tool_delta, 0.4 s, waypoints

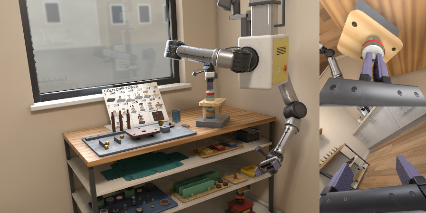R 497 662 1432, -56 -5 -82, -72 52 46, 94. L 306 303 1935, 0 100 0, 8 0 100, 8. Base. Camera 1344, -1 21 98, 100 6 0

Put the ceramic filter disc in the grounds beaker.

R500500500 L500500534500500500492 B500500500
